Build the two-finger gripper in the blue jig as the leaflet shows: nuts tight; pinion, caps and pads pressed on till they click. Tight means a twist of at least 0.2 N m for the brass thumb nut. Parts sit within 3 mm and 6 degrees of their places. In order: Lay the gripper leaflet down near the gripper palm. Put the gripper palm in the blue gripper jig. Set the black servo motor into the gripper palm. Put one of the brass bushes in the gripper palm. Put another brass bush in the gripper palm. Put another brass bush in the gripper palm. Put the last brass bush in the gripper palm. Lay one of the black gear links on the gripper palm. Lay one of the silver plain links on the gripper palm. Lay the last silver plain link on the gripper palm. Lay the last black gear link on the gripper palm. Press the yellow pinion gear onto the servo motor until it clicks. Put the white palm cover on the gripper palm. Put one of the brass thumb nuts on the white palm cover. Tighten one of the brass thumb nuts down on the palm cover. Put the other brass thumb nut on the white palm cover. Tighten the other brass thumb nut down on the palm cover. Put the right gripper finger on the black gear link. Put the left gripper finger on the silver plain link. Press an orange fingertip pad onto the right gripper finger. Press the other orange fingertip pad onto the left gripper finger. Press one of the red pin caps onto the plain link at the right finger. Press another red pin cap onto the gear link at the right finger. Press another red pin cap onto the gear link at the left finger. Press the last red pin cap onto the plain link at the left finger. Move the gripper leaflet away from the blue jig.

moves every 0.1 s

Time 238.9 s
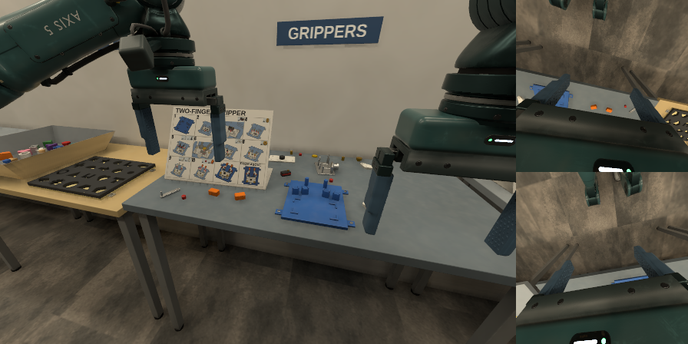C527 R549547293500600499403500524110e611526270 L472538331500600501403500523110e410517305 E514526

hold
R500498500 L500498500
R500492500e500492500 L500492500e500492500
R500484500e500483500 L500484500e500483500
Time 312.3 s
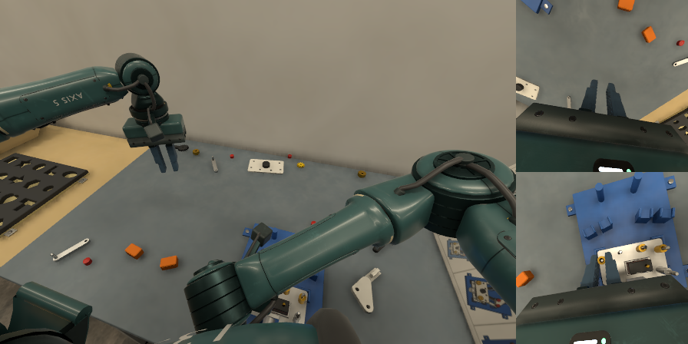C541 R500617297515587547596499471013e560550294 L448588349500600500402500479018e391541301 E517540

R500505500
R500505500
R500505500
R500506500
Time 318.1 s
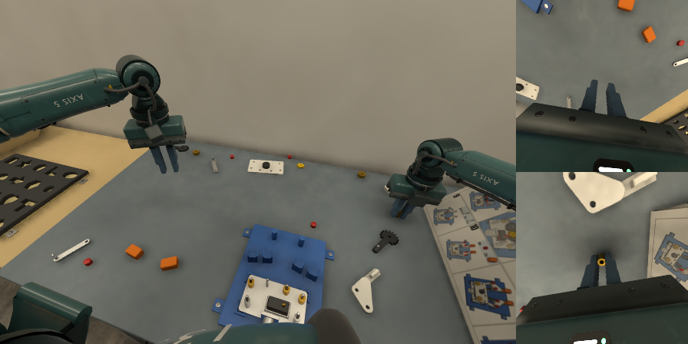C541 R602627344500600499596500472013e611556272 L448589349500600500402500479018e391541301 E517540

R500490500
R500478500
R500463500 L500500500
R498453500
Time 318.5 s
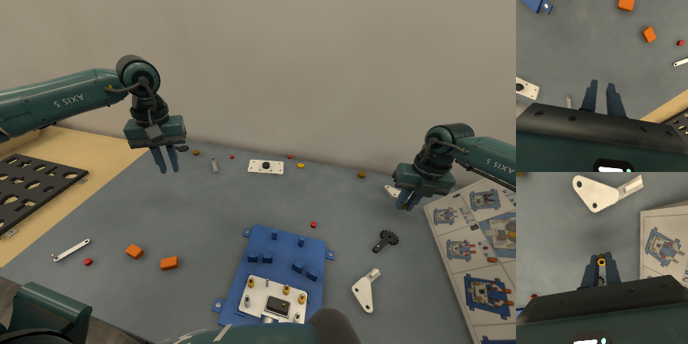C541 R602615344500600500596500473013e612552271 L448589349500600500402500479018e391541301 E517540

R488456494
R475465487
R461480480
R452491475
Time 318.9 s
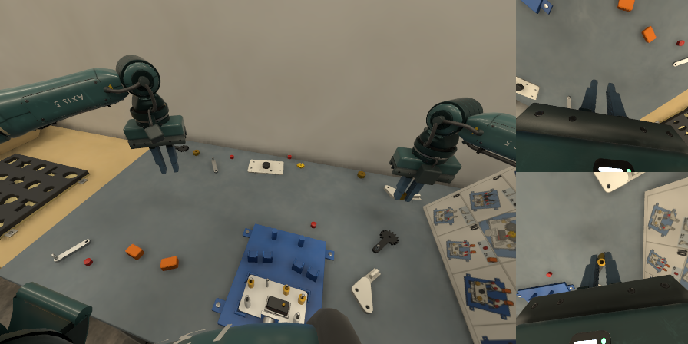C541 R589603338500600500596500473013e615545269 L448589349500600500402500479018e391541301 E517540

R447498472499500501500e501494498
R446500472
R445500472
R445499472
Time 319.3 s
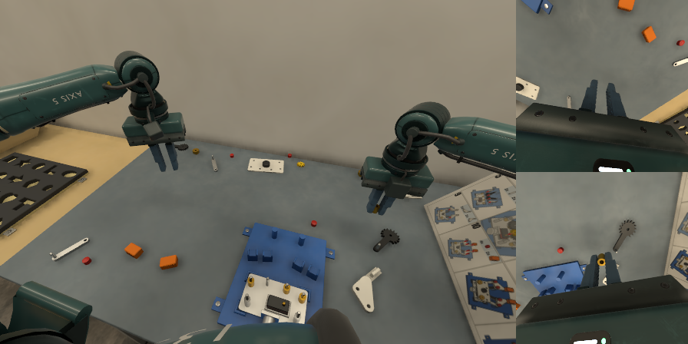C541 R567601326500600499596500472013e615542269 L448587349500600500402500479018e391541301 E517540

R445500472
R445500472500501500500
R446500473
R446500472
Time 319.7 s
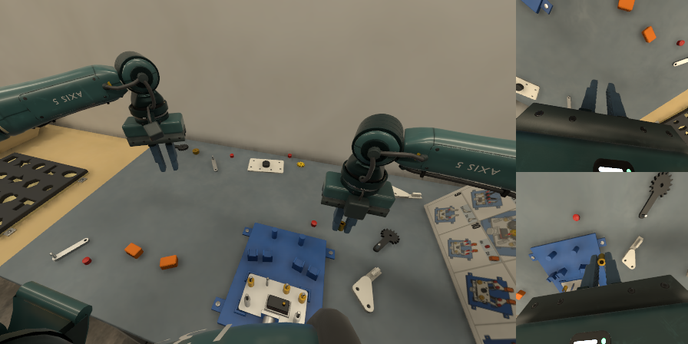C541 R544601314501600499596499472013e609541275 L448587349500600500402500479018e391541301 E517540

R445500472499500501500
R445501472
R446501472
R448503473
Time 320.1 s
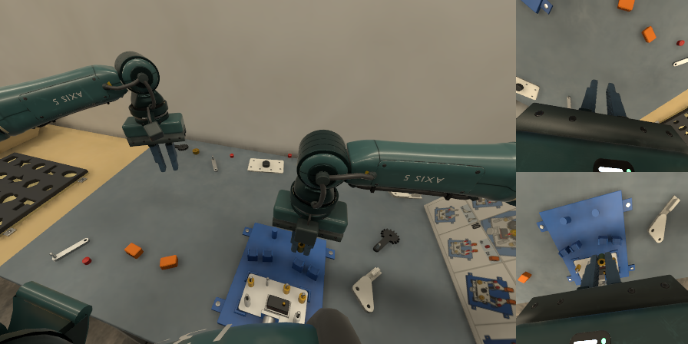C541 R521601302500600498596499471013e595542284 L448587349500600500402500479018e391541301 E517540

R454512476
R463521481500501500500
R478524489
R492521496
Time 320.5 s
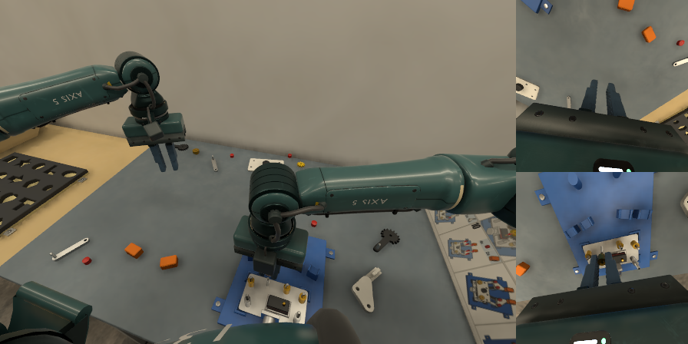C541 R508609295501600498596499471013e581545290 L448587349500600500402500479018e391541301 E517540

R500513499
hold
R500500500
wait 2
R500501500
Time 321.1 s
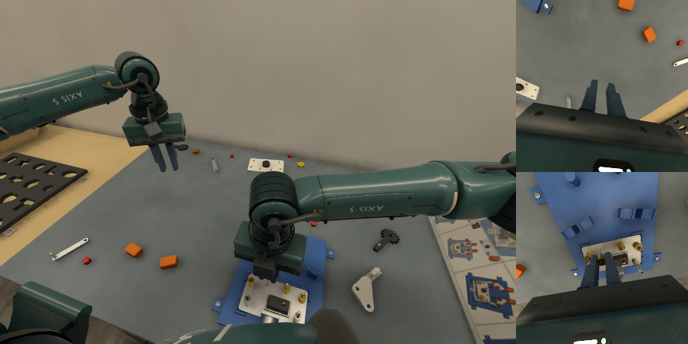C541 R508612295501600498596499471013e581547290 L448587349500600500402500479018e391541301 E517540

R499502500
R499504500
R500505500
R500505500
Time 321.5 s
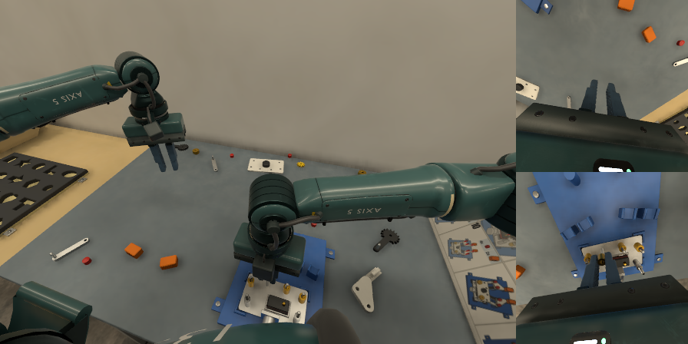C541 R508613295501600498596499471013e581548290 L448587349500600500402500479018e391541301 E517540

R500505500
R500505500
R500506500
R500506501500500501500
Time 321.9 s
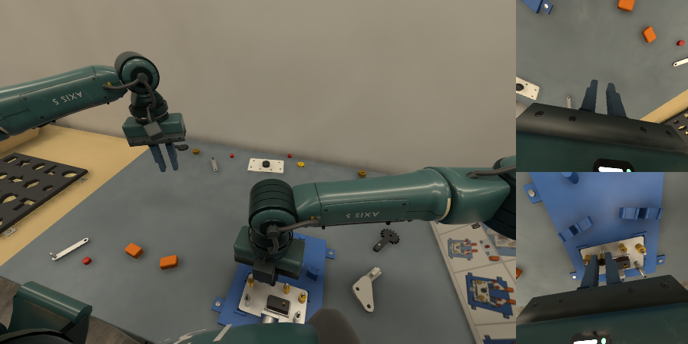C541 R508615295501600498596499471013e581549290 L448587349500600500402500479018e391541301 E517540

R500505501
R500505500
R500506500
R500506500
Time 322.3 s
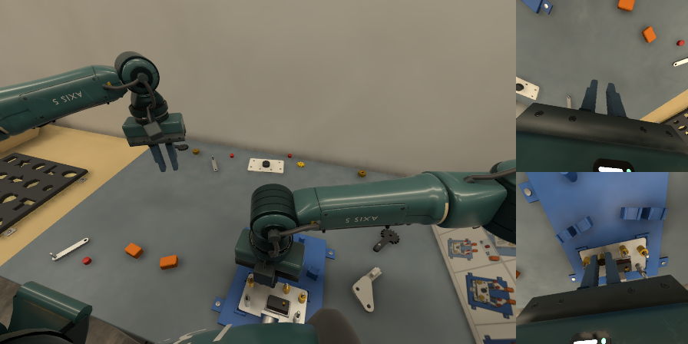C541 R508617295500600498596500471013e581551290 L448587349500600500402500479018e391541301 E517540

R500505501
R500505501
R500505501
R500505501
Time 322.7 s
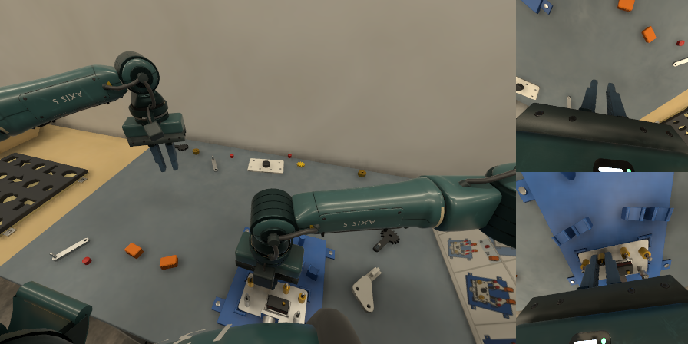C541 R508620295500600498596500471013e581552290 L448587349500600500402500479018e391541301 E517540

R500505500
R500504501
R500503501
hold
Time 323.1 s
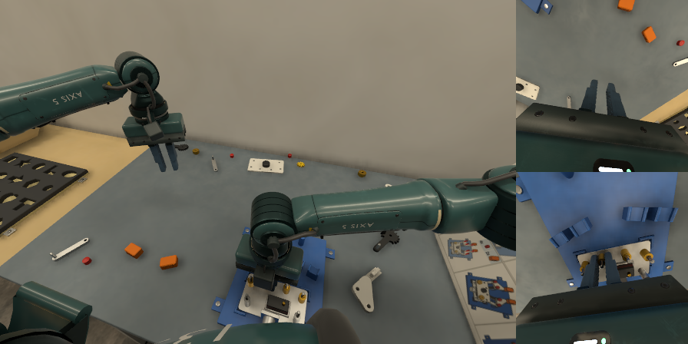C541 R508621295500600498596500471013e581553290 L448587349500600500402500479018e391541301 E517540

hold
R500500501500500500515
R500500501500500500505
R500499500
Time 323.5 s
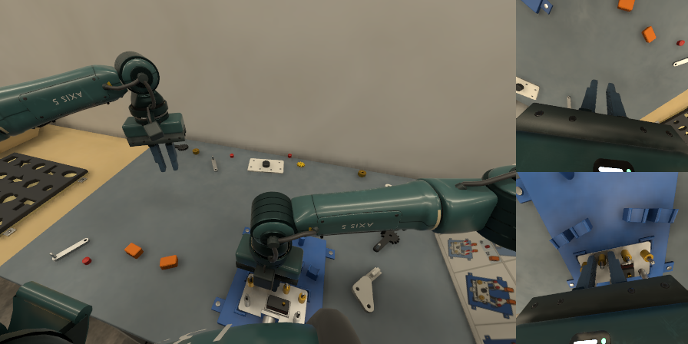C541 R508621295500600498596500471022e581553290 L448587349500600500402500479018e391541301 E517540

R500490499
R500479500
R502466501
R506459503501501499510
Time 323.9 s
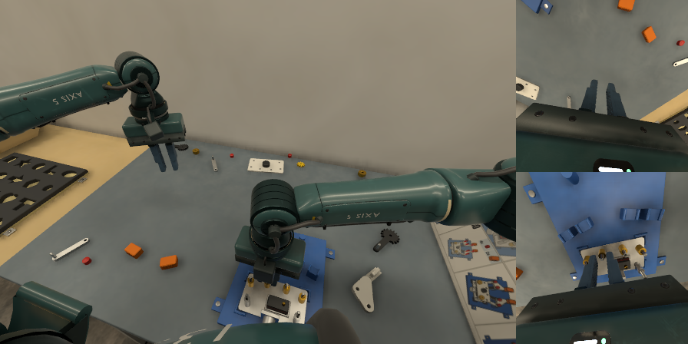C541 R508613295500600498596500471018e582549290 L448587349500600500402500479018e391541301 E517540

R522465508502505498500e517476494
R538476514502510497500e530479488
R550488518503513496500
R556496519503514495500
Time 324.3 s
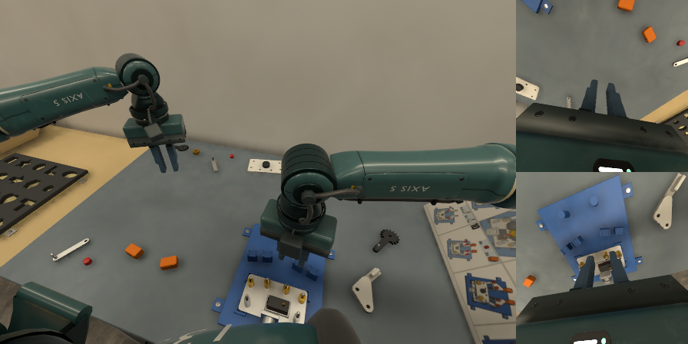C541 R522602300504600502591497459028e593540286 L448588349500600499402500479018e391541301 E517540

R557499520504515496500
R558500520505515496500
R558500521505515496500
R557500521505515495500
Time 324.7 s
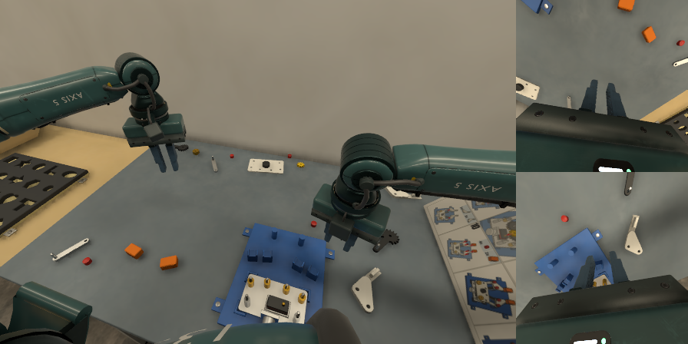C541 R546602309510599507580496440028e608539275 L448588349500600500402500479018e391541301 E517540

R558500521505515496500
R558500520506514496500
R556505520506514496500
R550512518505513497500e515504482
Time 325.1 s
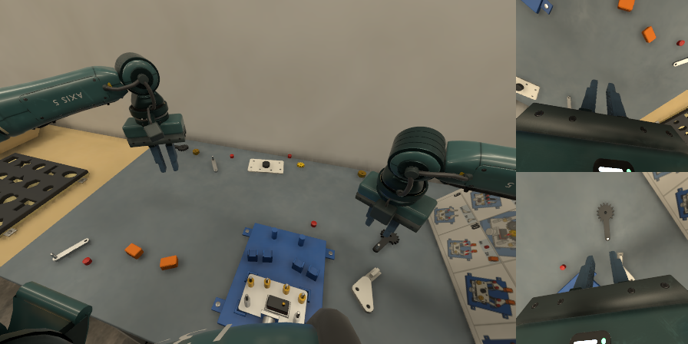C541 R570603317517598512565498424028e618540265 L448588349500600500402500479018e391541301 E517540

R535524512504509498500e509507489
R519533506
R507532502501502499500
R502524501
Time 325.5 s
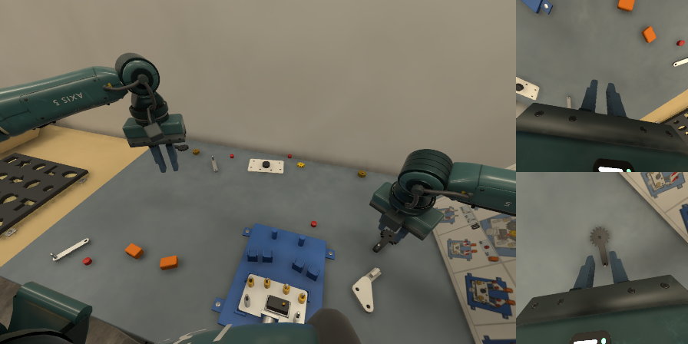C541 R581615321520597513557499418028e621544262 L448588349500600500402500479018e391541301 E517540

R499512500
R499504500
hold
hold
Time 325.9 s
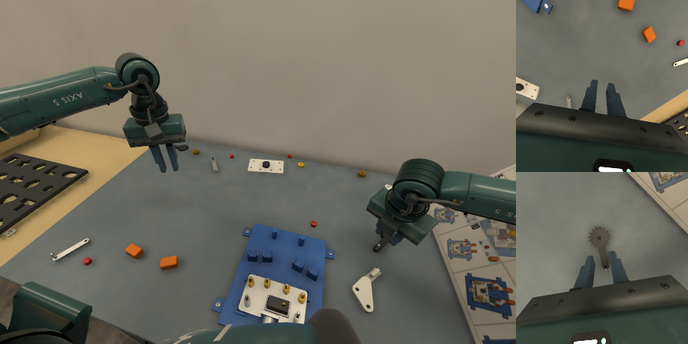C541 R581618321521597514557499418028e620546263 L448588349500600500402500479018e391541301 E517540

R500508500
R501515500
R501518499
R500516500
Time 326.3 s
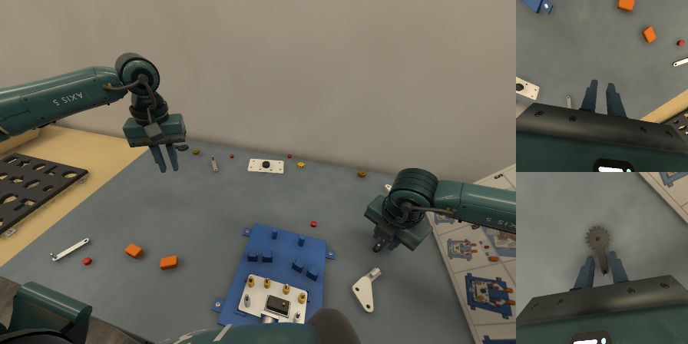C541 R581624321521597513557499418028e620548263 L448588349500600500402500479018e391541301 E517540

R499511500
R500505500500500500472
hold
hold
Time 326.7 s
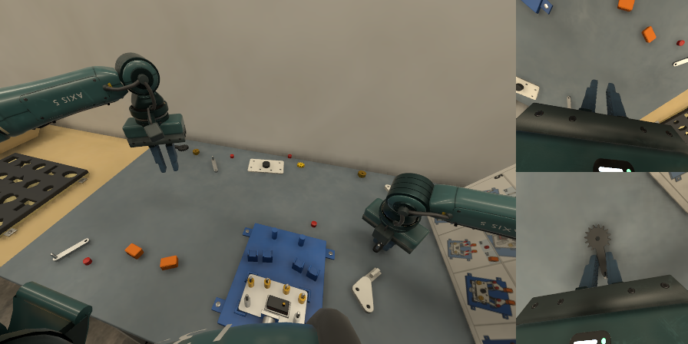C541 R581626321521597514557499418014e620550263 L448588349500600500402500479018e391541301 E517540

hold
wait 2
R500499500
R500490500
R500477501
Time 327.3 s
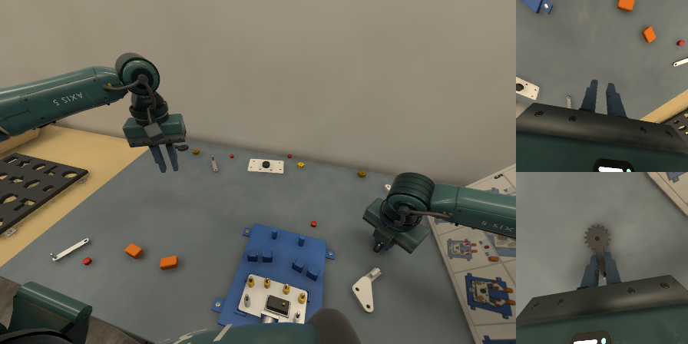C541 R581624321521597513557499418013e620549263 L448588349500600500402500479018e391541301 E517540

R500461501
R498452500499498500500e502475497
R492455498496488499500
R485466496493477498500
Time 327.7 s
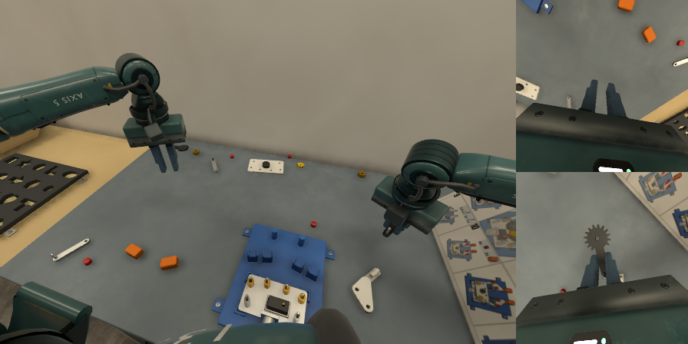C541 R579607321520597513563497422013e621541262 L448588349500600500402500479018e391541301 E517540

R477481495489465497500
R472492494487457497500
R470499493487454498500
R470500493487453500500
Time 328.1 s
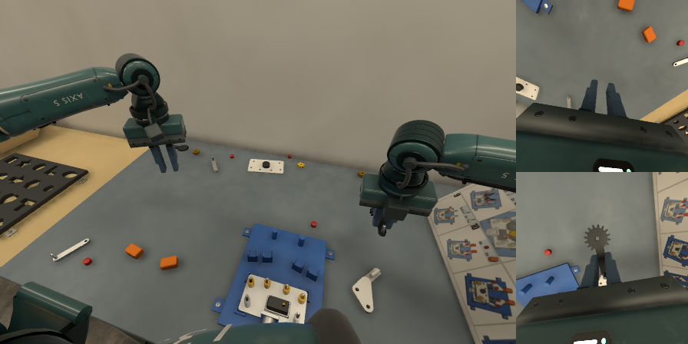C541 R568602318517598507595485472013e616538267 L448588349500600500402500479018e391541301 E517540

R471501493487453500500
R470500493487452501500
R469500493488452502500e485498514
R470500493489453503500
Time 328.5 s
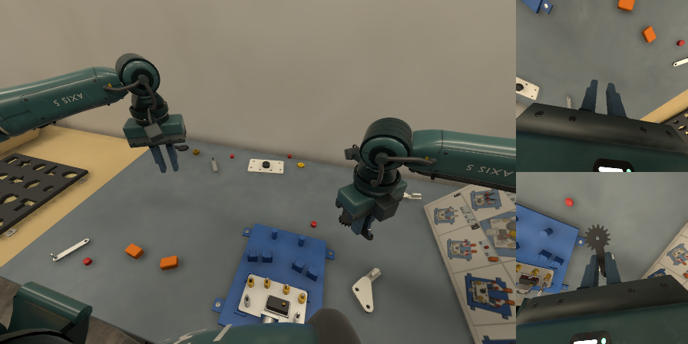C541 R556602315513599499590488543013e610537274 L448588349500600500402500479018e391541301 E517540

R470500493490452504500
R470500492490452504500
R469500492490452505500
R469500493490453506500
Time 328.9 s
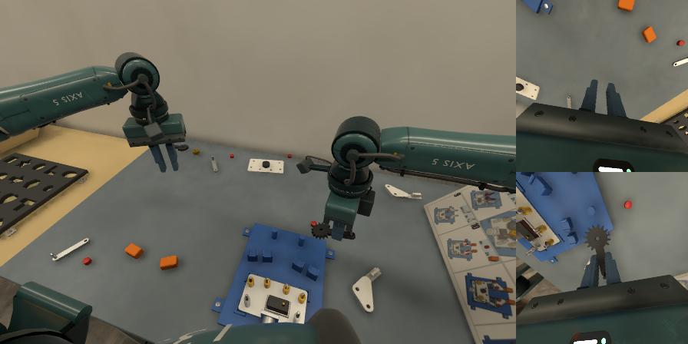C541 R543601312510599492540503591013e602539280 L448588349500600500402500479018e391541301 E517540

R470500493491452507500
R470500493492452508500
R470500493492452509500
R470500493492453510500
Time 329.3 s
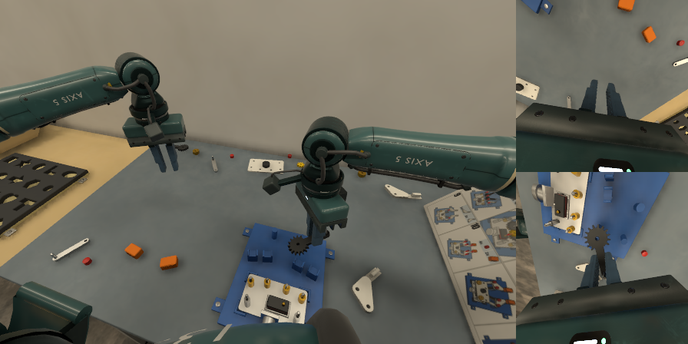C541 R530601309506599485470516594013e594542285 L448588349500600500402500479018e391541301 E517540

R470500493493453511500
R470500493494453512500
R470500493494453512500
R470502493495453513500
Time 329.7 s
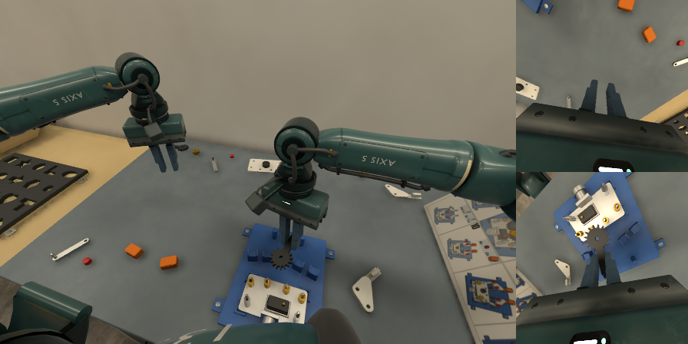C541 R517601306502597478415513551013e585547289 L448588349500600500402500479018e391541301 E517540

R473511494496459512500
R479521495497467510500
R488524497498480506500
R495522499
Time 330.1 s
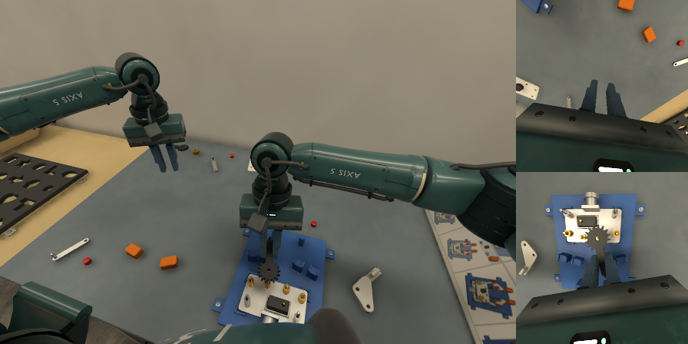C541 R508608304500596473400501504013e577554291 L448588349500600500402500479018e391541301 E517540

R499513499500499501500
hold
hold
hold
R500501501
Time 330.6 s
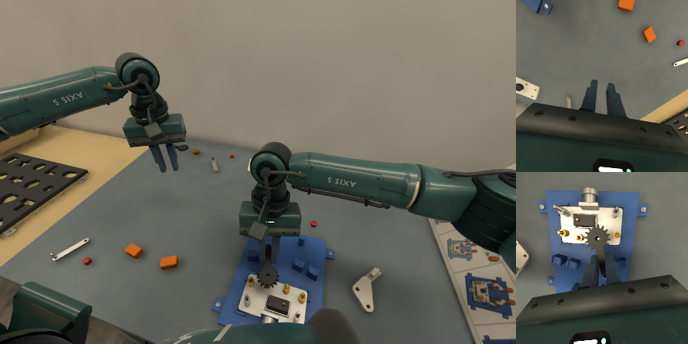C541 R508612304499596473400500503013e577555291 L448588349500600500402500479018e391541301 E517540

R500502501
R500503501
R500504500
R500505500
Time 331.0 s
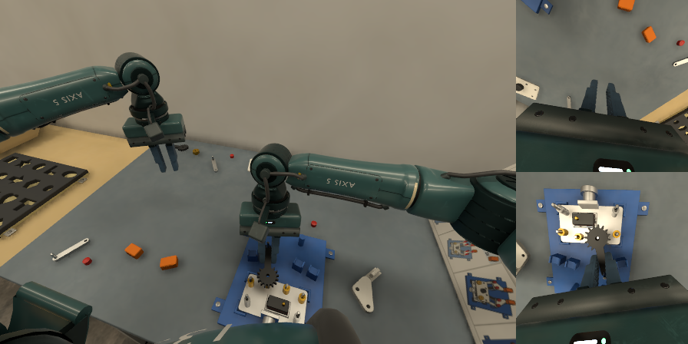C541 R508613304499596473400500503013e577556291 L448588349500600500402500479018e391541301 E517540

R500506500
R500506500
R500506500
R500505500
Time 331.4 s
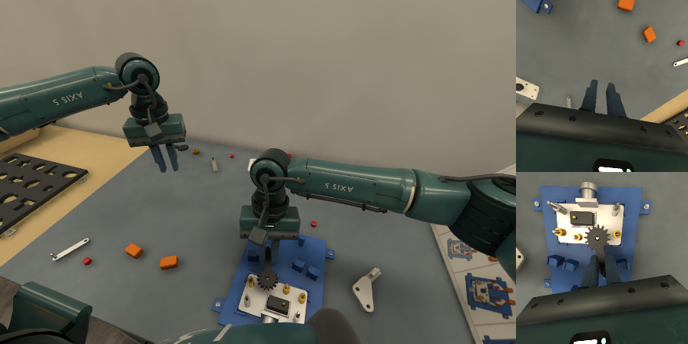C541 R508616304499596473400500504013e577557291 L448588349500600500402500479018e391541301 E517540

R500505500
R500504500
R500503500
hold
